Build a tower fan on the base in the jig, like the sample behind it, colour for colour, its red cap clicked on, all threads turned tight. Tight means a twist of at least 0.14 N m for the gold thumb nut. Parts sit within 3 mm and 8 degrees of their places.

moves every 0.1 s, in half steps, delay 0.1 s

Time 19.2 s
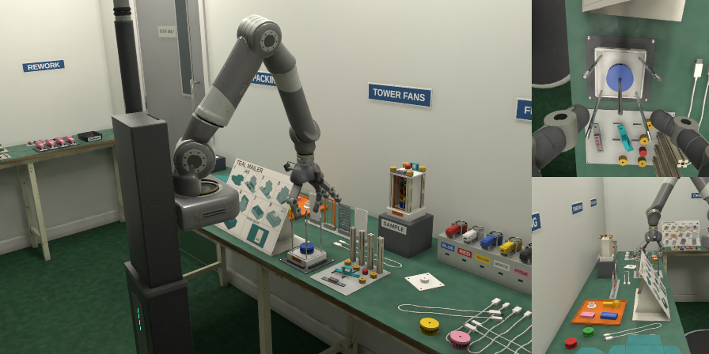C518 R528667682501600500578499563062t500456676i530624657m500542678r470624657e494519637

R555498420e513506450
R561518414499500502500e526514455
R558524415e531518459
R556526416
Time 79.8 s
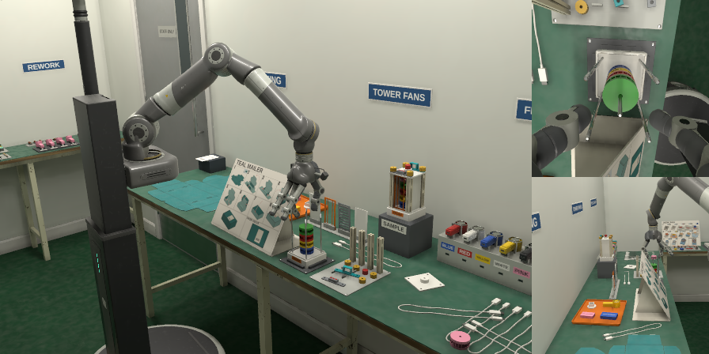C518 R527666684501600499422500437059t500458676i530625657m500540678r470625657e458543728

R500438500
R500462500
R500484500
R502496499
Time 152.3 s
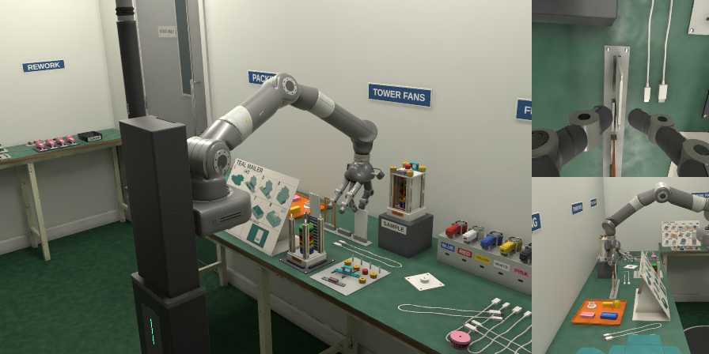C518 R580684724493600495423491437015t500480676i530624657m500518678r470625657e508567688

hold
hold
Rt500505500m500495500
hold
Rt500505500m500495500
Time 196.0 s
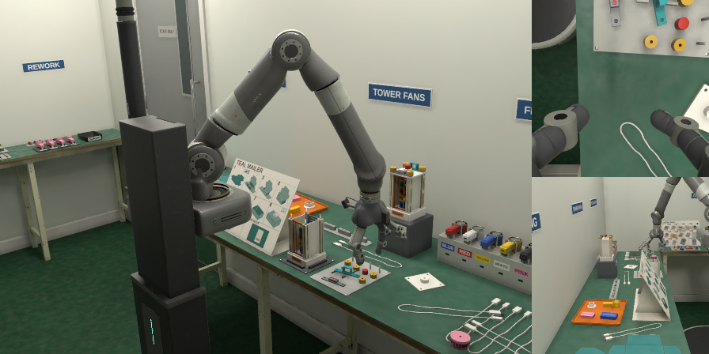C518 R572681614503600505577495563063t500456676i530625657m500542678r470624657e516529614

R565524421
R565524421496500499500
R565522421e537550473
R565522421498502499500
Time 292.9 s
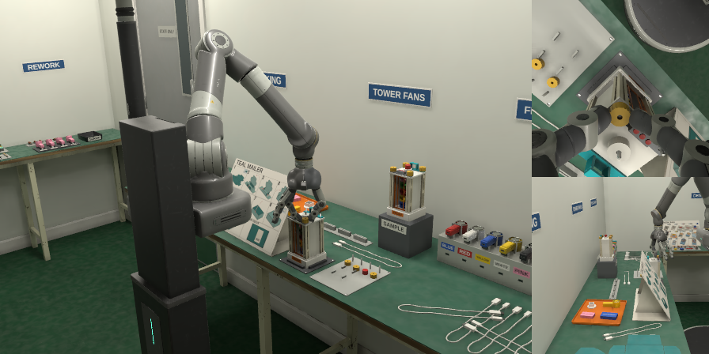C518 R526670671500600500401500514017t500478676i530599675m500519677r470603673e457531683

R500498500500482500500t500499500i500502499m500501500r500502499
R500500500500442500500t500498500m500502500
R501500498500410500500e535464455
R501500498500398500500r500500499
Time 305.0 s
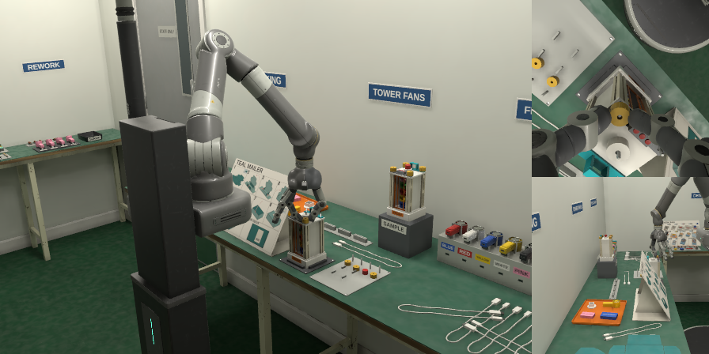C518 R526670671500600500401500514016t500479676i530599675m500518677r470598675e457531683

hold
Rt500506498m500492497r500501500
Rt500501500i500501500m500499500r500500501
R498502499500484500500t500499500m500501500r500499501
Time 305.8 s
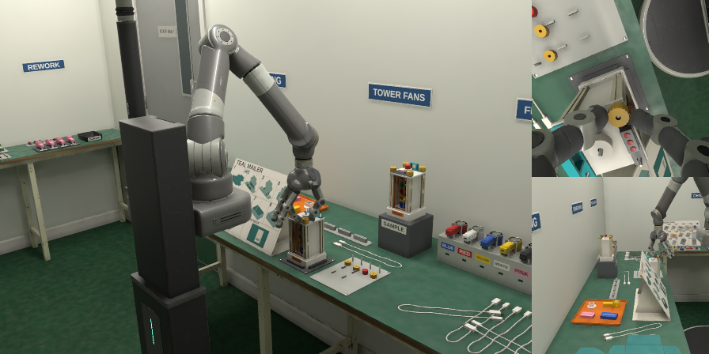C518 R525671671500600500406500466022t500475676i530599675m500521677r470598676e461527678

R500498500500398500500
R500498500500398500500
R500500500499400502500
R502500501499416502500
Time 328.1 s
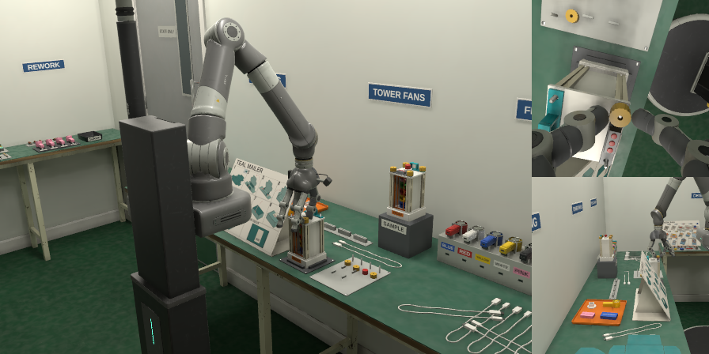C518 R526670671500600500435501424023t500476675i530605671m500522678r470604671e467522670

R500494500t500496501i500514490m500504500r500514490
R500478500499502502500i500509493r500512491
R508470494499504502500t500497500i500505495
R531484485500508500500i500503497m500501500r500504496
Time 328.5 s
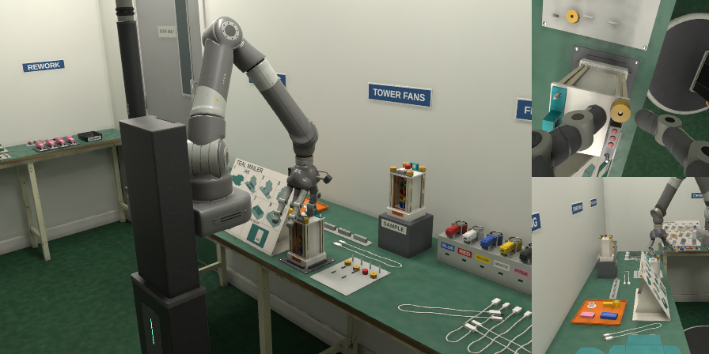C518 R526667671500600500434500425029t500473676i530622659m500526678r470622659e465521669

R553506476500514500500
R564526473500524500500r500501499
R567540472500532500500r500503497
R572550468498532499500r500503497
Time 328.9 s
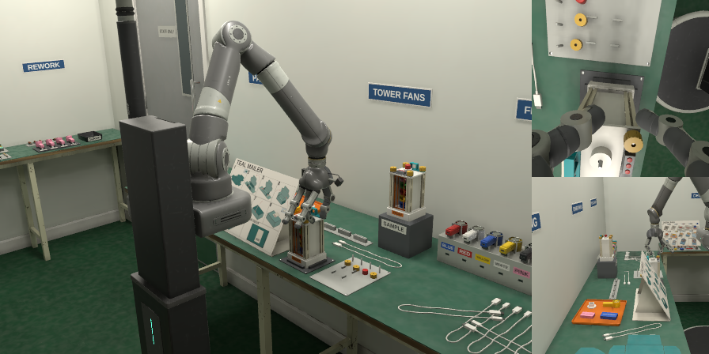C518 R538670666500600500424500435031t500472676i530624657m500526678r470621661e472524671

R575556467500530500500r500505496
R577556467501528498500
R575556467501526498500r500505496
R575556467501528498500
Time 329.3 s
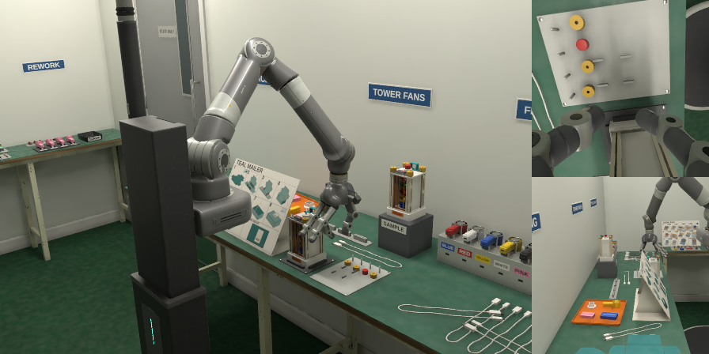C518 R552681660499600500412499452031t500472676i530624657m500526678r470622659e490538679

R575554467501530498500
R572554470501530498500
R567550472501530498500
R558546473501522498500
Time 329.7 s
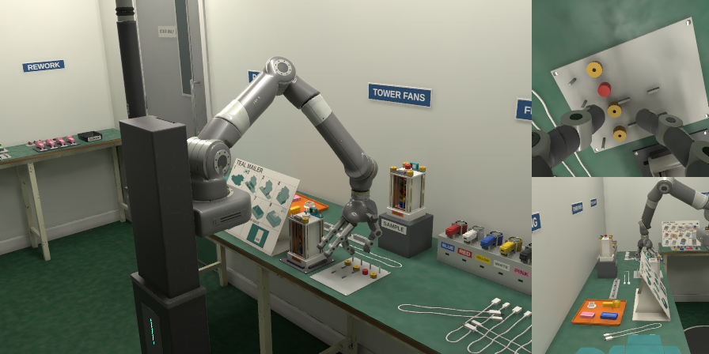C518 R570695652499600500403499476031t500472676i530624657m500526678r470625657e506553681

R548538478501512498500
R531526485501506498500
R517516493
hold
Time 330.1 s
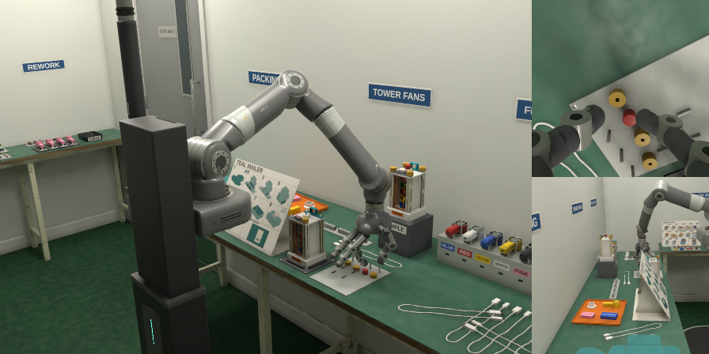C518 R579702648499600500401499485031t500472676i530624657m500526678r470625657e516564679

hold
hold
R500508500
R499516502
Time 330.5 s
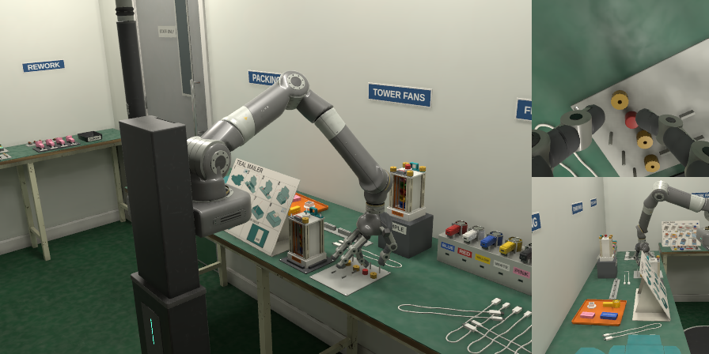C518 R580703648500600500401500485031t500472676i530624657m500526678r470625657e516565679

R499524502498500499500
R500528500
R500528500
R498528499
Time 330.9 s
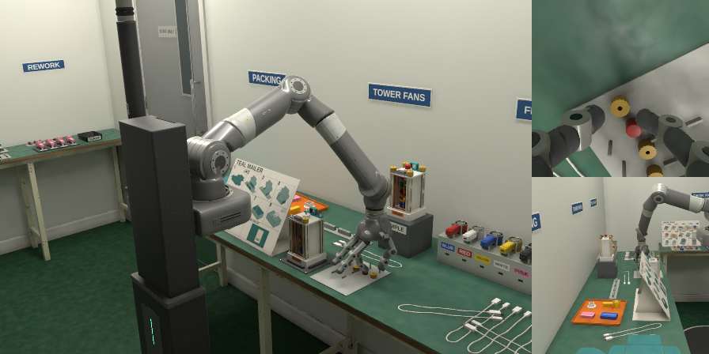C518 R580708648500600500401500485031t500472676i530624657m500526678r470625657e518568680

R498522499
R500512500
R500506500
R500502500
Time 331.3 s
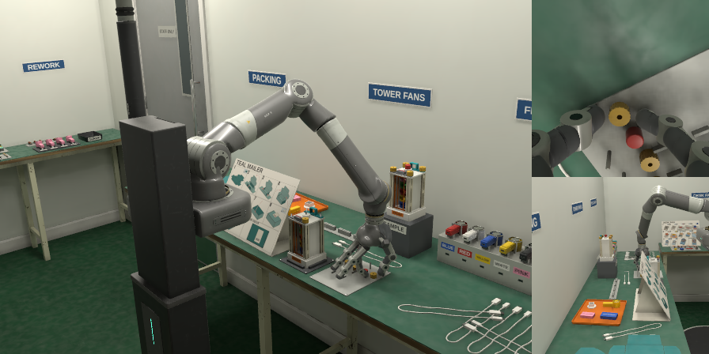C518 R580712648500600500401500485031t500472676i530624657m500526678r470625657e519572680

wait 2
Rt500505500m500495500
hold
Rt500505500m500495500
Rt500505500m500495500
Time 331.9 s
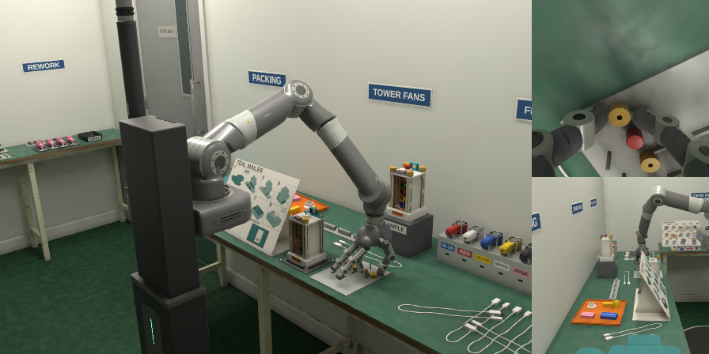C518 R580713648500600500401500485025t500475676i530624657m500523678r470625657e519572680

Rt500505500m500495500
Rt500502500m500499500
Rt500503499i500499501m500495498r500498501
Rt500506498i500494505m500490496r500495504
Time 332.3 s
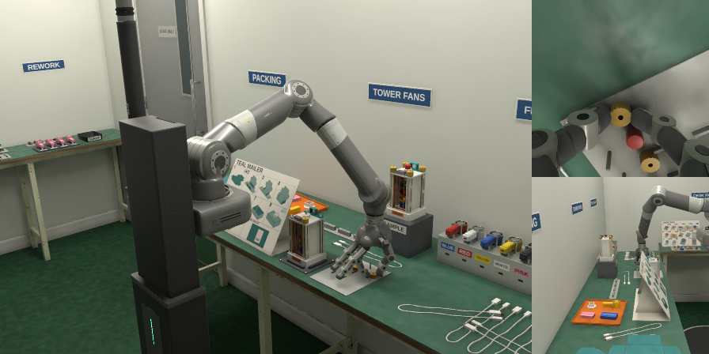C518 R580712648500600500401500485019t500478676i530624657m500520679r470625657e519572680

Rt500508497i500493506m500486495r500493506
Ri500492506r500492506
Rt500509496i500492506m500487495r500492506
Rt500509497i500492506r500492506
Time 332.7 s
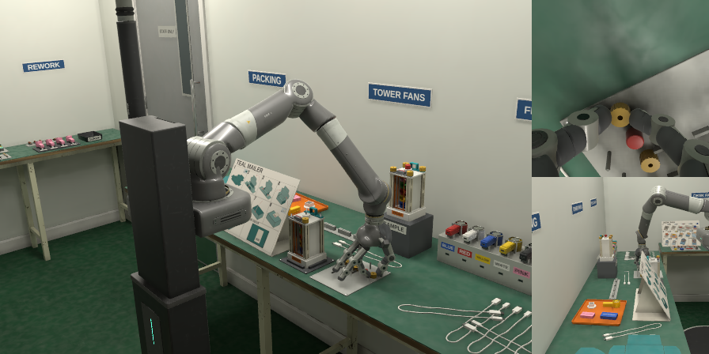C518 R580713648500600500401500485017t500479676i530616664m500519678r470616664e519572680

Ri500492505r500492505
Ri500492505r500492505
Ri500492505r500492505
R500490500i500492505r500492505
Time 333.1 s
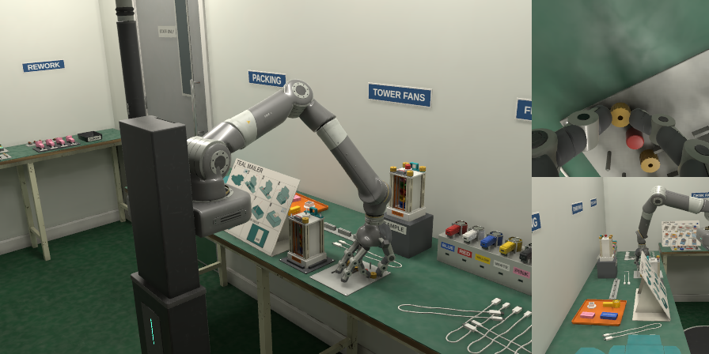C518 R580713648500600500401500485016t500479676i530607670m500519678r470607670e519572680

R500474500i500492504r500492505
R497456501500498500500i500493503r500493504
R492442504500492500500
R482432511500484500500i500497502r500498501
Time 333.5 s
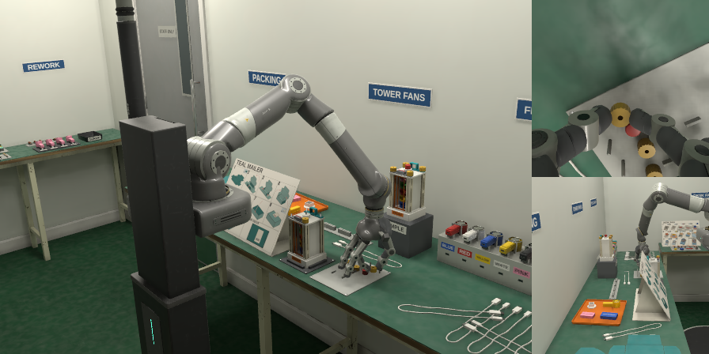C518 R579706648500600500401500483016t500479676i530597675m500519678r470598675e517568680

R463428521500478500500
R450434529499472502500
R448444529499468502500
R445450532499466502500
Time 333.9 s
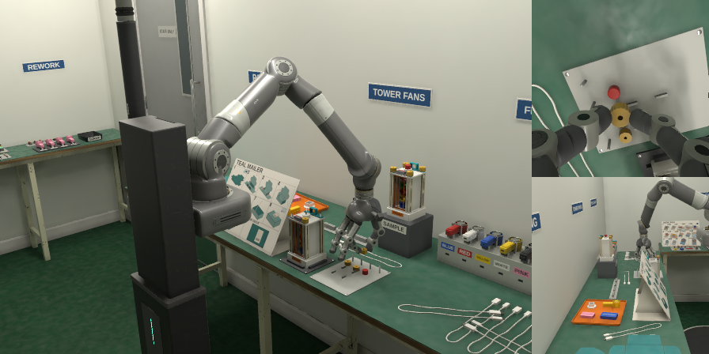C518 R572692652501600500405501468016t500479676i530595676m500519678r470597676e507553680

R439452536499464502500
R431450540499464502500
R426448542499466502500
R424448544500466500500
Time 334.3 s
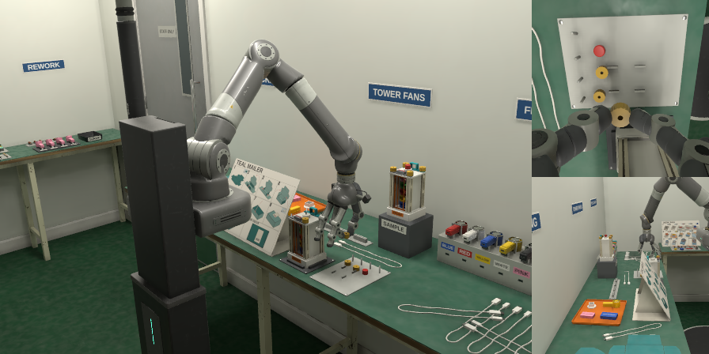C518 R556679661500600500419500441016t500479676i530595677m500519678r470597676e493539679

R423448545500466500500
R423448545499466502500
R424450544499466502500
R426452542499464502500
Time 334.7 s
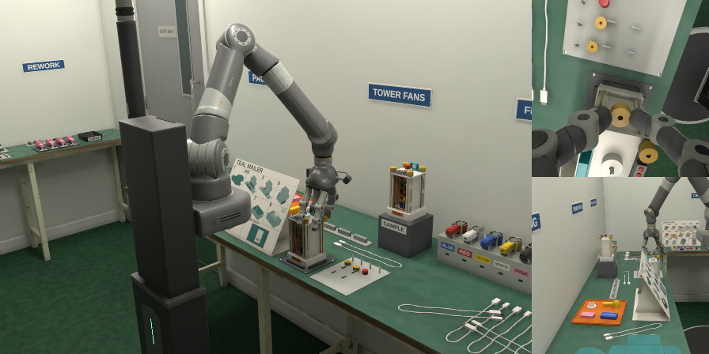C518 R539668671501600500438501422016t500479676i530595677m500519678r470597676e475526673

R431456540499464502500
R436466537499466502500
R444474534499464502500
R450484529499466502500
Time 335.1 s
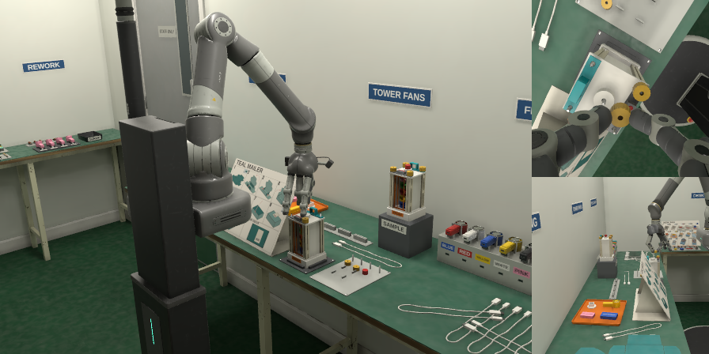C518 R524659679501600500462500408016t500479676i530595677m500519678r470597676e460517664

R450498529500470500500
R458512524500476500500
R478518514499486502500
R494516504499492502500
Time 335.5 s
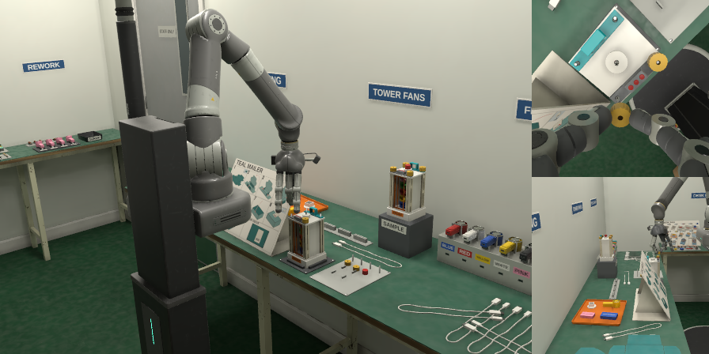C518 R514659685501600500482500402016t500479676i530595677m500519678r470597676e455515659

R500508500
hold
hold
hold
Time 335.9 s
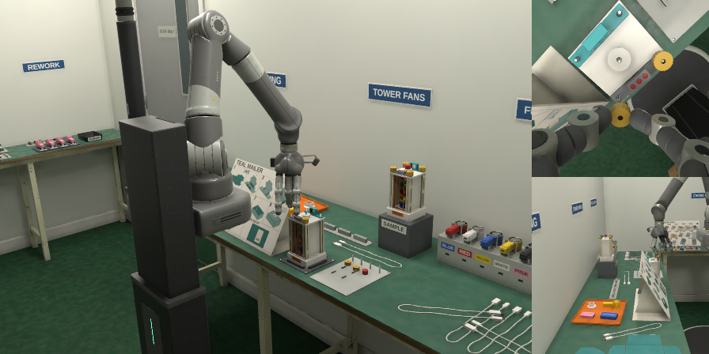C518 R514661685501600499484499401016t500479676i530595677m500519678r470597676e456515661

R502502501
R500506500
R500508500
R500510500
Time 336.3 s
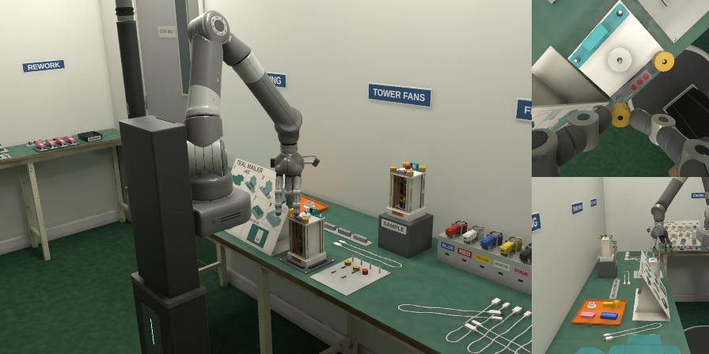C518 R514661685500600499484499401016t500479676i530595677m500519678r470597676e456516662

R500512500
R500512500
R500510500
R500510500
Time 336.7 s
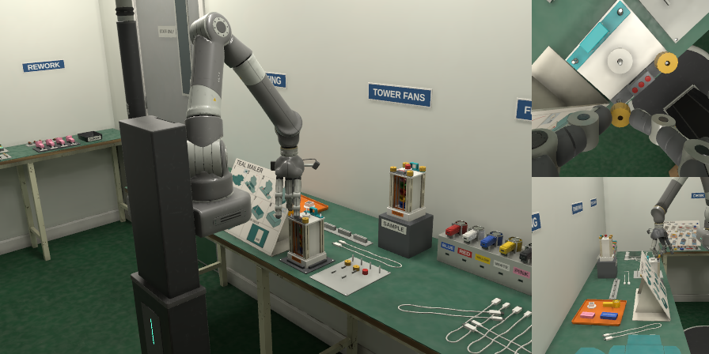C518 R514664685500600499484499401016t500479676i530595677m500519678r470597676e457517664

R500510500
R500510500
R500510500
R500510500
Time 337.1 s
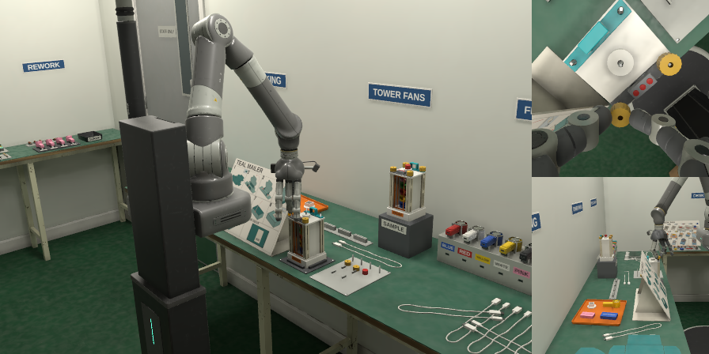C518 R514666685500600499484499401016t500479676i530595677m500519678r470597676e458518666

R500510500
R500510500
R500510500
R500510500
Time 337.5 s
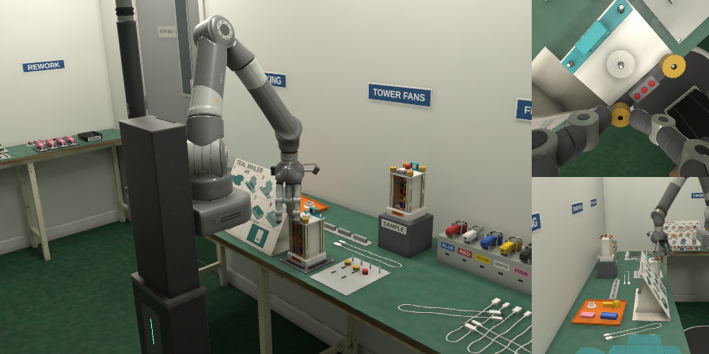C518 R514669686500600499484499401016t500479676i530595677m500519678r470597676e459519667

R500508500
hold
hold
R500502500502542501500
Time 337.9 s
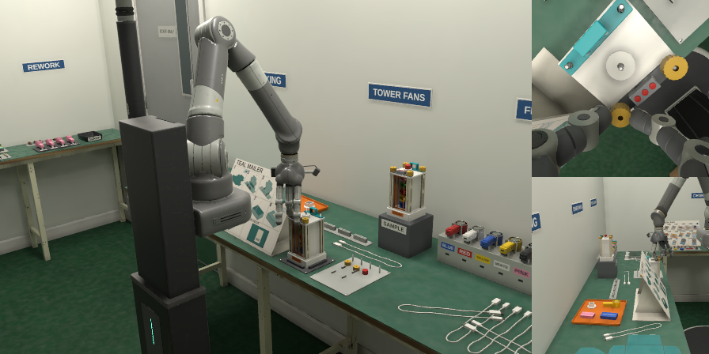C518 R514670686501600499484499401016t500479676i530595677m500519678r470597676e460520668

R500502500502586501500
R498502499500600500500e471516528
R498502499500602500500
R500502500500602500500
